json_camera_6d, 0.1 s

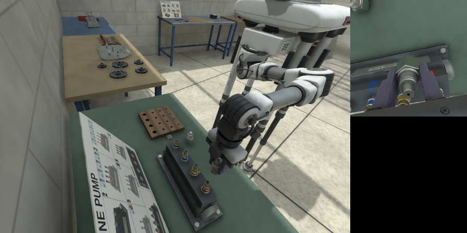R 135 158 531, -8 76 64, 48 59 -65, 32. Base. Camera 596, 8 -77 -64
{"arm": {"position": [0.135, 0.158, 0.531], "rotation": [0.876, -0.256, 0.410, 0.477, 0.593, -0.649], "gripper": 0.032}, "base": [0.000, 0.000, 0.000]}

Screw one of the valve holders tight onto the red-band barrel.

{"arm": {"position": [0.128, 0.150, 0.508], "rotation": [0.784, -0.349, 0.513, 0.616, 0.538, -0.575], "gripper": 0.020}, "base": [0.000, 0.000, 0.000]}
